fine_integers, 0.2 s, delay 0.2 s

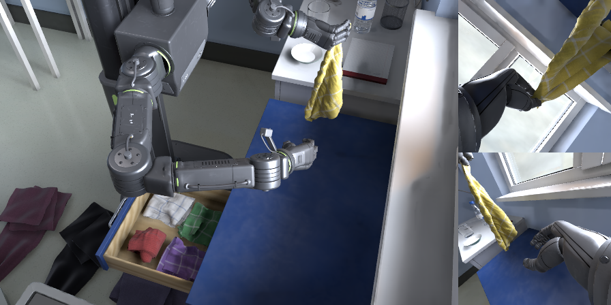R 503 -231 343, -29 77 -56, 94 35 0, 29, tips 13 18 104, 17 60 105, 3 60 105, -10 60 102, -23 62 91. L 551 -1 539, 59 80 -9, -75 59 31, 0, tips 10 -35 104, 14 -42 105, 3 -41 105, -11 -38 102, -23 -40 92. Base. Camera 606 -992 1217, -23 60 -77, 95 32 -3
50327,-23061,34267,-12830,-18496,-6756,2949,1303,1836,10437,1735,6048,10517,336,6042,10510,-1040,6040,10176,-2344,6220,9143,55078,-148,53855,-5307,16632,9320,0,1019,-3457,10449,1448,-4180,10515,301,-4088,10533,-1065,-3781,10174,-2325,-3988,9182,0,0,0

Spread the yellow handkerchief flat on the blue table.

50609,-22783,34384,-12643,-18574,-6663,2939,1299,1847,10437,1731,6041,10518,333,6035,10513,-1014,5964,10205,-2336,6227,9139,54344,-655,53959,-3481,16765,7569,12,1479,-5748,9432,1657,-2917,9982,384,-3484,10239,-1062,-3765,10165,-2263,-3931,9174,-16,-7,-2
